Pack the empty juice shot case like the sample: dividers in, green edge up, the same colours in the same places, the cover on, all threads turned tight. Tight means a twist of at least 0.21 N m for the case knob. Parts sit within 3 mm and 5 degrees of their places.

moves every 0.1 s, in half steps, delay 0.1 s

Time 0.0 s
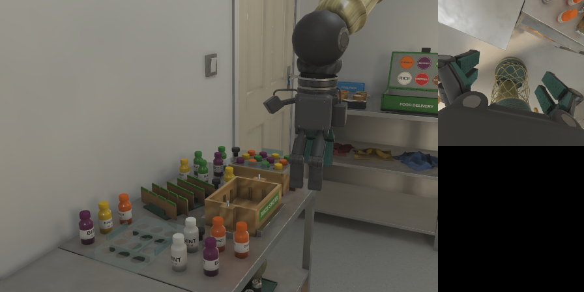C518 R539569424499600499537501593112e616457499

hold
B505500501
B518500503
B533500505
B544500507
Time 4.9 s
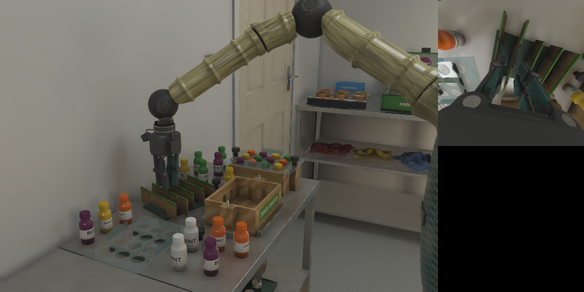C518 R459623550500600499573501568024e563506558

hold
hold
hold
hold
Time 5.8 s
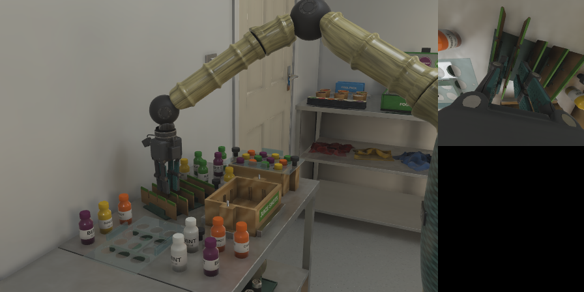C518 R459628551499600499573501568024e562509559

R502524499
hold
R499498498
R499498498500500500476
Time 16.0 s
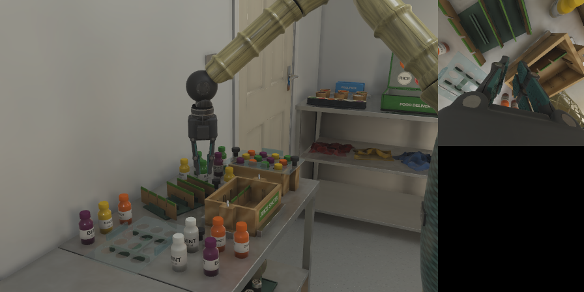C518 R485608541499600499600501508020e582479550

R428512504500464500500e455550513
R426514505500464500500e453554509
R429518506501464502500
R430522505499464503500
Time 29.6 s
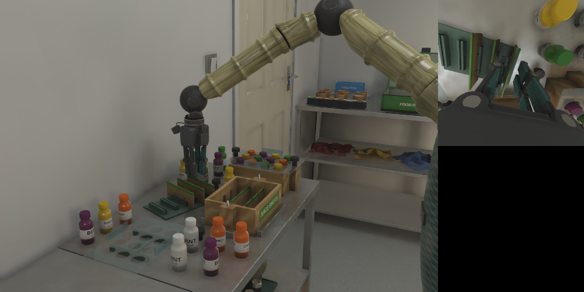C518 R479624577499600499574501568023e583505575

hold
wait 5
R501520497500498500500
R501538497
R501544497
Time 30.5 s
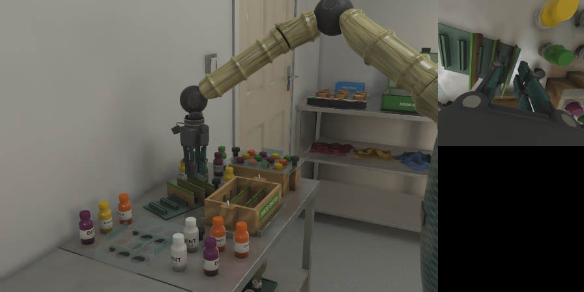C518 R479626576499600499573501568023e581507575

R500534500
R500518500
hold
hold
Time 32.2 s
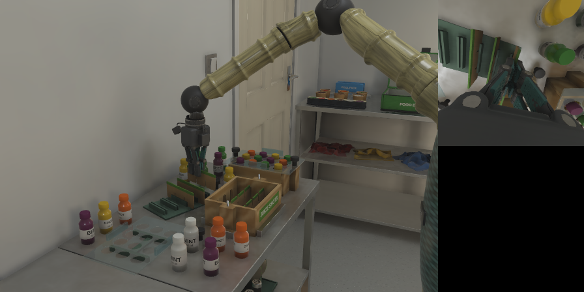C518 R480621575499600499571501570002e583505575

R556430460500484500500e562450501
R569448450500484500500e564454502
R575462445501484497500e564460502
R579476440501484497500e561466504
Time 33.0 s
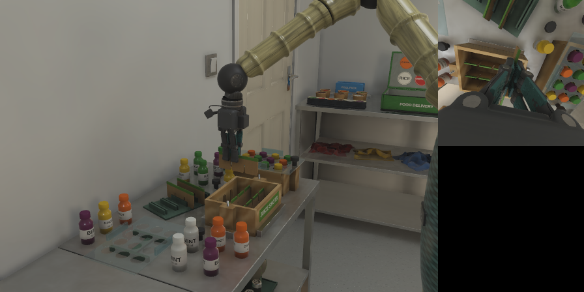C518 R512605552498600500551501586002e612486576

R533538473499490498500e503506505
R514538488499494498500
R504524495
R502510499
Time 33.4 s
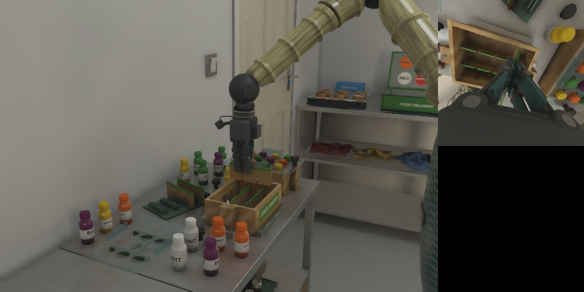C518 R516612548499600500546501589002e612487576

hold
hold
hold
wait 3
R502506499
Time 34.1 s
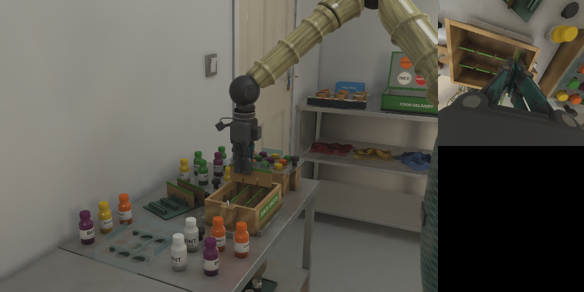C518 R516612548499600500546501589002e612487576

R504512498
R504520498
R502526499
R500524500
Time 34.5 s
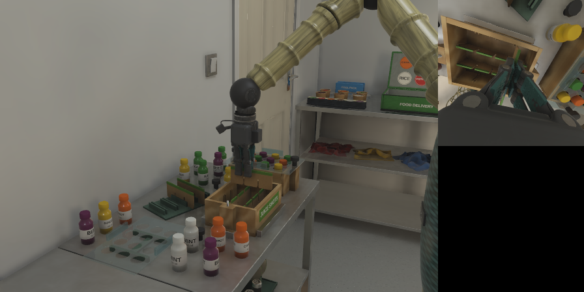C518 R517615548499600499546501589002e611487576

R500518500
R500510500
R501504497
hold
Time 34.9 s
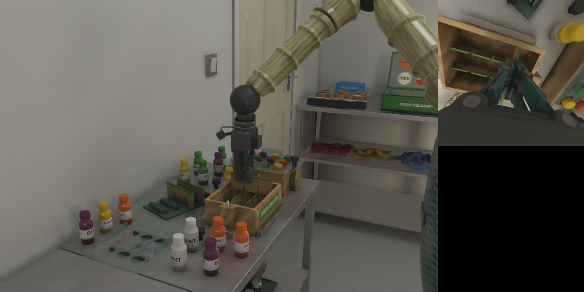C518 R517619548499600500546501589002e608488576

hold
hold
R500500500
R500502500497500499500e506510511
R502504499e503512510
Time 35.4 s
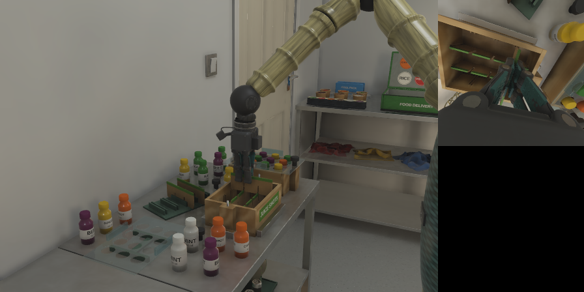C518 R517619548499600499546501589002e608489577

R502508499e498506505
R499508498
R499506498
hold
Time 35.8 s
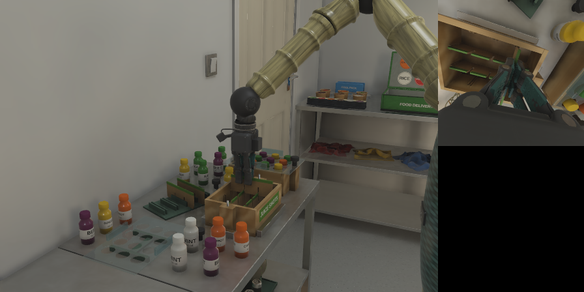C518 R517621548499600498546502589002e608490577

hold
hold
R500514500
R500528500
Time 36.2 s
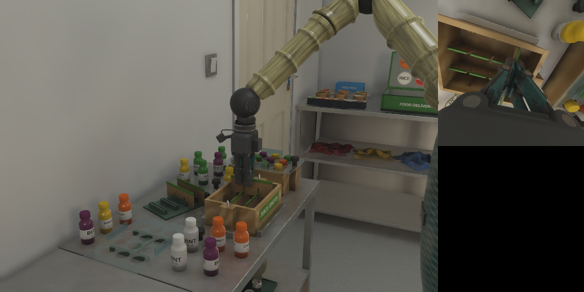C518 R517621548499600498546502589002e607491578

R500538500
R499538498e479514502
R501530497e484514504
R501520497501498502510e489510501
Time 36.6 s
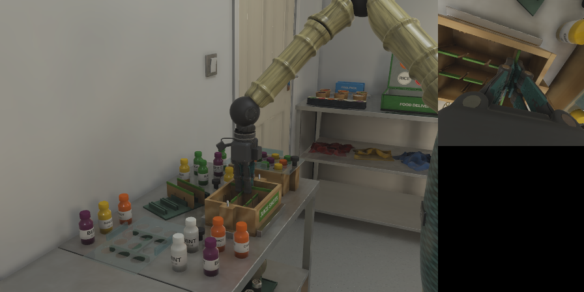C518 R517629548500600498546502589002e604493578

R500508500501498502508
R500502500500500500500
hold
hold
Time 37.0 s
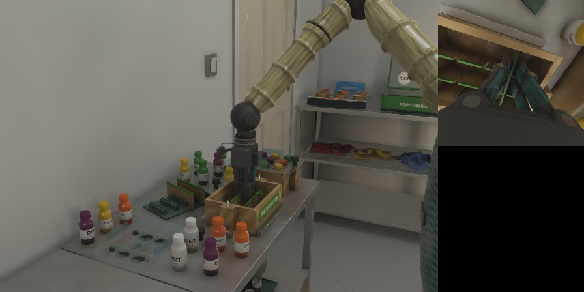C518 R517632548499600499546502589014e602494578

hold
R501474497
R499446498
R497418499500502500500e543472496
R490408503500504500503e543472496
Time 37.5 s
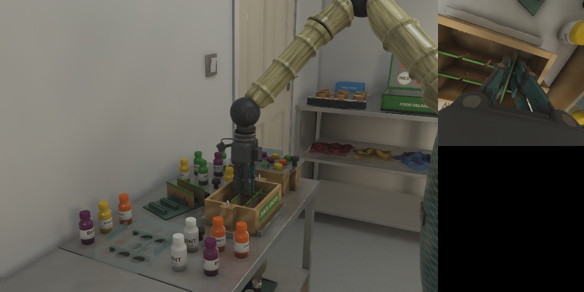C518 R517624548499600498546502589014e608490577

R458428520502510499500e507486492
R423462534502516499503e462504488
R401490540499518498500e436518486
R398500542500518500500e427524486
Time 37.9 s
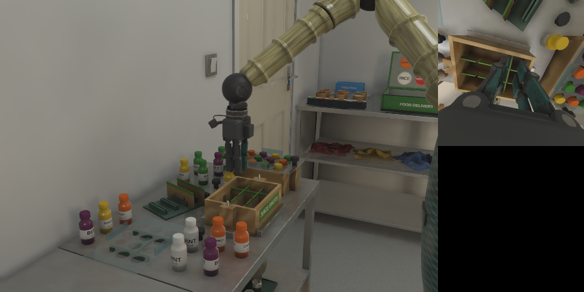C518 R505611553499600499554501584020e603490575

R399500544500518500500e425530485
R399504544501518502504e424534484
R401518543501518502500e423540482
R408532539501518502500e424546484
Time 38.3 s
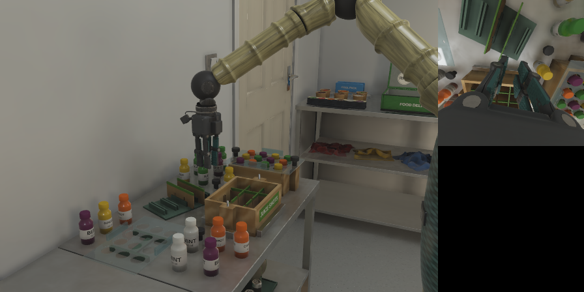C518 R486611562500600499563501577024e591495573

R432548529501516502500e434546487
R460558519503514501500e453540493
R484548508e471526497
R496528502501504502500
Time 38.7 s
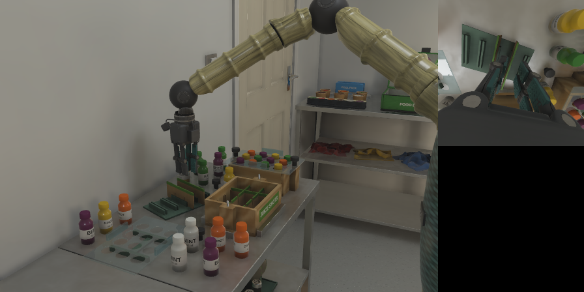C518 R471620569500600499572501569024e577505570

R499512498
hold
R502500499
hold
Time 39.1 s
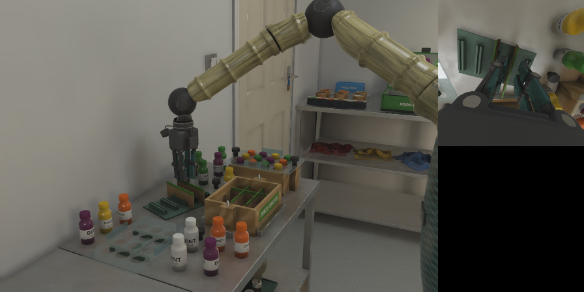C518 R471624569499600499573501568024e575506570

hold
hold
R500520500
R501538502
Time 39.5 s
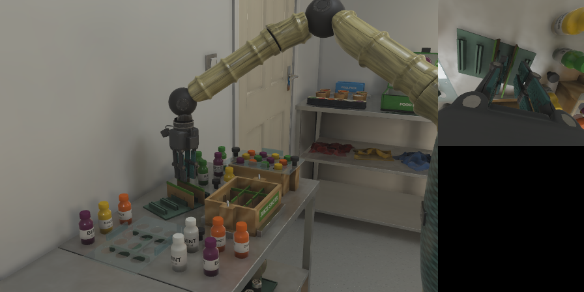C518 R471624569499600499573501568024e574507570

R501542502
R500530500
R501516497
hold
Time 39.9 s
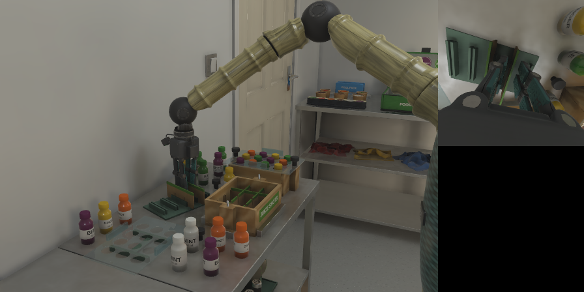C518 R471632569499600499573501568024e572510570

hold
R500498500500500500476
hold
hold
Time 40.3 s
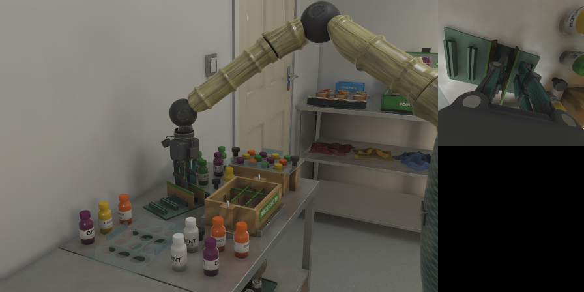C518 R471633569499600499573501568014e572510570

hold
hold
hold
R501476497
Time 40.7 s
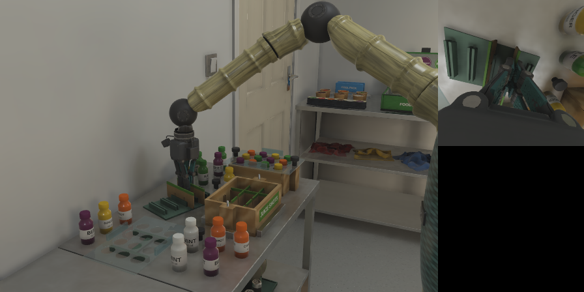C518 R471633569499600499573501568002e572510570

R503450496500498500500e519480501
R510424493500494500500e533466503
R521410484500490500500e544454502
R541416467500486500500e553446502
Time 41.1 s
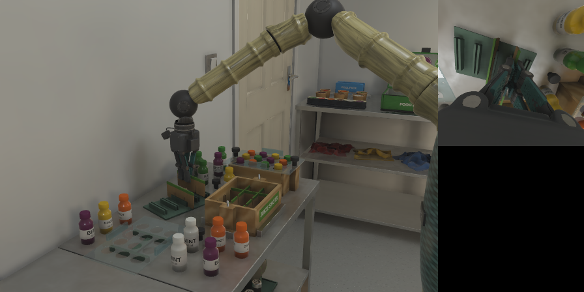C518 R472623569499600499572501569002e576505570

R561434452499484498500e560446502
R574452443501484497500e564448502
R581466439499484498500e563456503
R584478436499484498500e563460503
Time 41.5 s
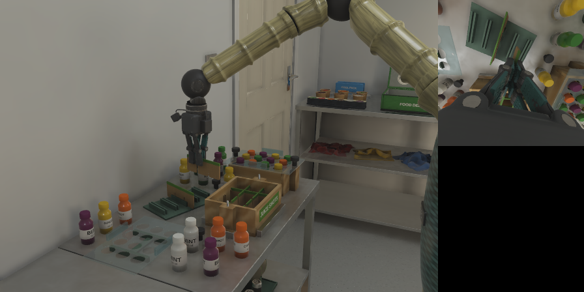C518 R486608558499600500563501578002e593491571

R586486435499484498500e557466502
R587494434499484498500e553470502
R582504437499484498500e544476502
R563522451499486498500e522490502
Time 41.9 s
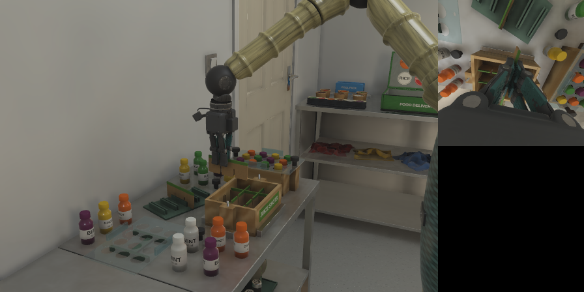C518 R504605544499600499553501585002e604484571

R540538468499488498500e502504504
R517538484e491510505
R506526495
R502512499
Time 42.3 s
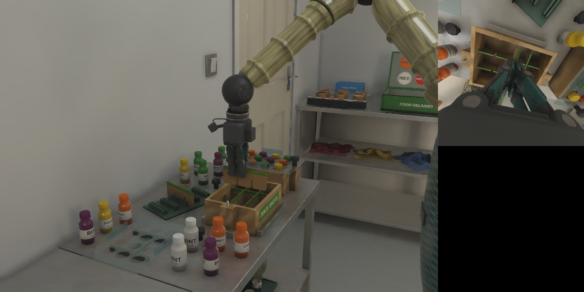C518 R511611538499600499547501588002e604484571

hold
hold
hold
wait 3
R497504499500498500500
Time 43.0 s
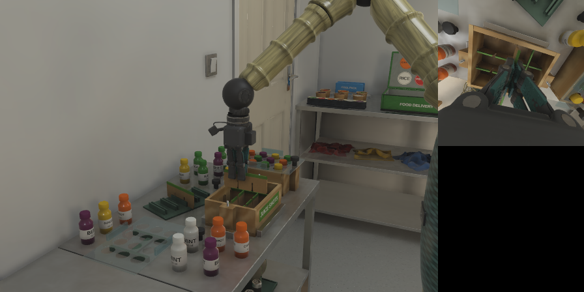C518 R512613538499600499547501588002e604485571

R497512499
R498520501
R500524500
R502522499
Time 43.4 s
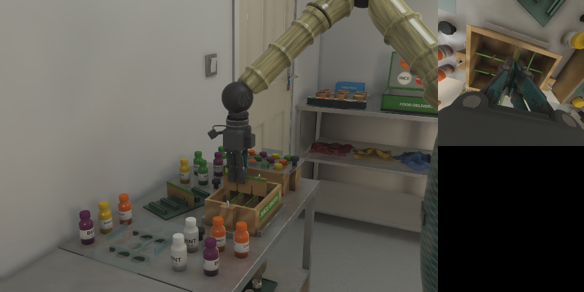C518 R511616538500600499546501589002e602486571

R501518497
R499510498
hold
hold
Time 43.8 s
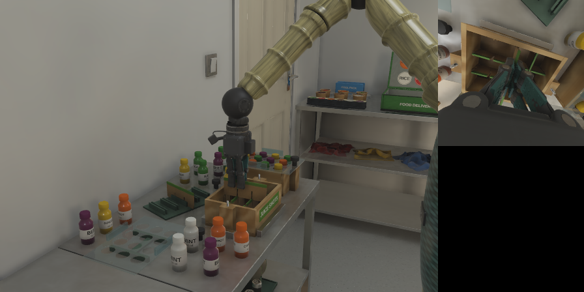C518 R511619538499600499546501589002e600487571

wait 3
R500500500
R502502499502500499500e498504501
R502508499
R500510500
R500508500
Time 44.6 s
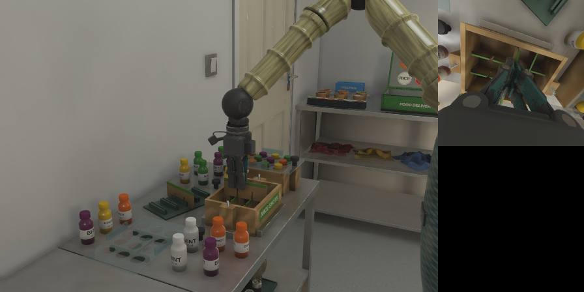C518 R511620538500600500546500589002e599488571

hold
hold
R499500498
hold
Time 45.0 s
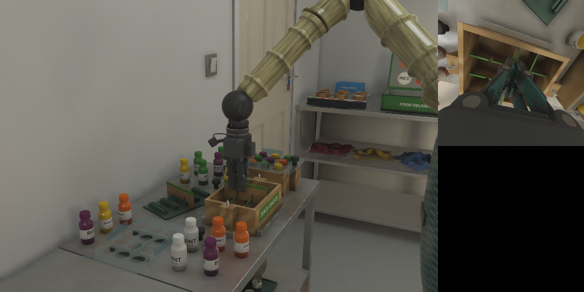C518 R511621538500600500546500589002e599488571

hold
R500514500
R500530500
R500540500500502500500
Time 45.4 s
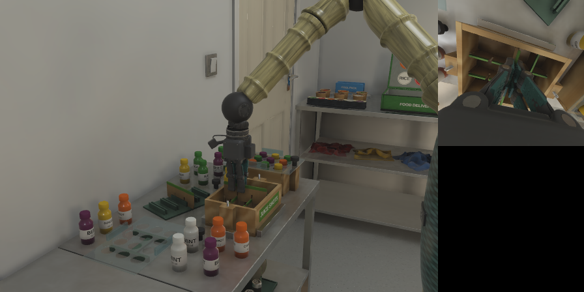C518 R511624538500600500546500589002e596489571

R500538500e480516506
R502530499e485516506
R502520499500500500510e490510503
R502510499500500500508e496504500
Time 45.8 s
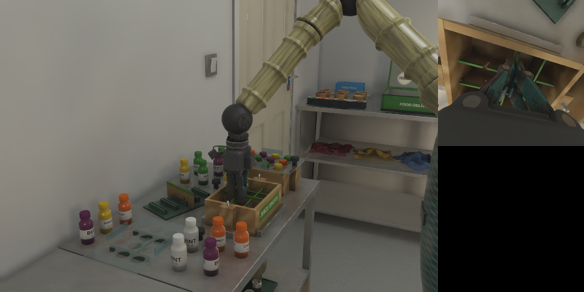C518 R511631538500600500547500588002e593491571

Re499500498
hold
hold
hold
R499478498
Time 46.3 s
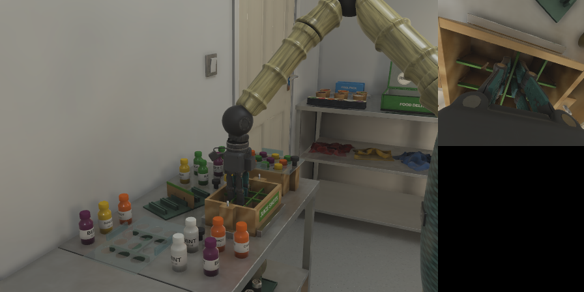C518 R511632538500600500547500588014e593492571

R499452498
R497424499e541472501
R495410503500502500503e547472503
R472416515500508500500e529480499
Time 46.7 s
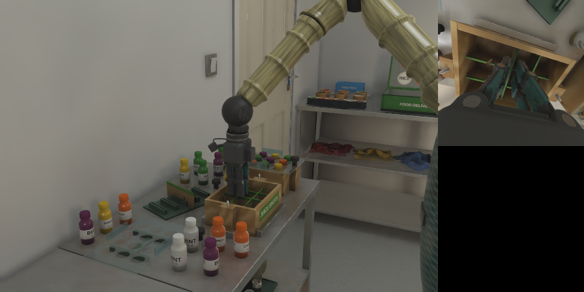C518 R511620538500600500547501588014e601486571

R446434526500514500500e501492493
R422462536499516498500e470508491
R410484543500516500504e449520488
R409500546500514500500e441528490
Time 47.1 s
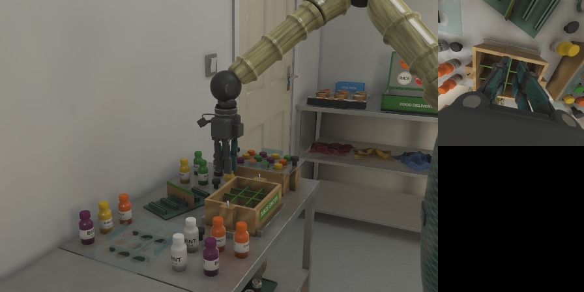C518 R501607544500600499554501584017e599486570

R407506547500514500500e435534489
R406514545501516502500e433538488
R408522544501516502503e431544489
R415536540501514502500e430550487
